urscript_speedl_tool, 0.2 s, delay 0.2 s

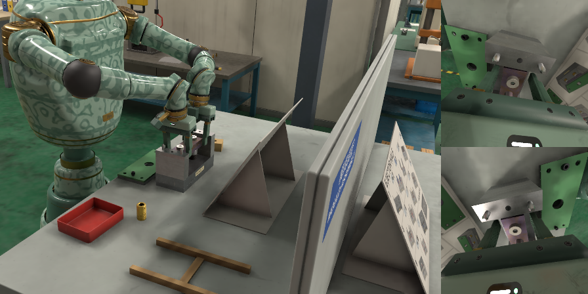R -101 576 1244, 6 99 12, -92 0 40, 62. L -55 577 1342, -6 99 -13, 91 0 -41, 62. Base. Camera 687, 2 41 91, 100 -5 0

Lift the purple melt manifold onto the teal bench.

speedl(in_tool([0.001, -0.001, 0.007, 0.00, 0.00, 0.00]), a=5) # right
rq_move(201) # right
speedl(in_tool([-0.001, -0.004, 0.007, 0.00, 0.00, 0.00]), a=5) # left
rq_move(201) # left
set_base([0.000, 0.000, 0.00])
